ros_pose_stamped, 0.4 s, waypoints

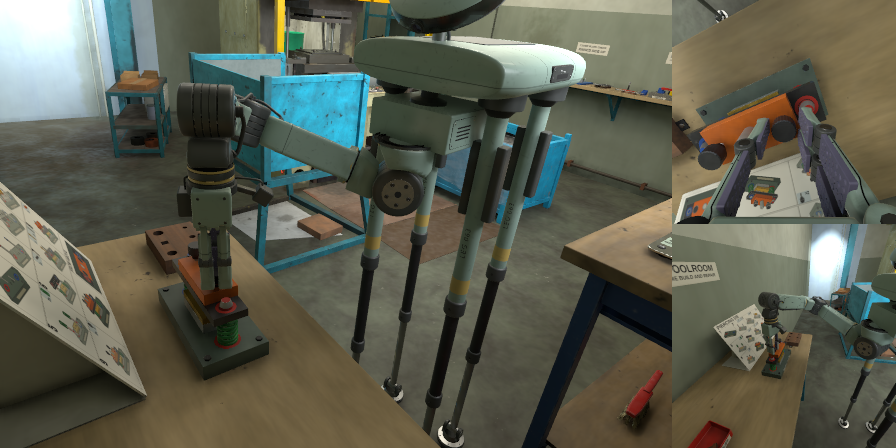R 692 4 142, 0 0 -100, 56 83 0, 32. Base. Camera 1000 522 523, -67 -60 -44, -69 72 7
pose: {position: {x: 0.6921, y: 0.0043, z: 0.1417}, orientation: {x: 0.290, y: 0.957, z: 0.000, w: 0.000}}
gripper: {position: 0.0325}
base: {forward: 0.0000, left: 0.0000, turn_left: 0.000}

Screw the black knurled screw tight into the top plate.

pose: {position: {x: 0.6922, y: 0.0045, z: 0.1414}, orientation: {x: -0.166, y: 0.986, z: 0.000, w: 0.000}}
gripper: {position: 0.0185}
base: {forward: -0.0001, left: 0.0000, turn_left: 0.000}
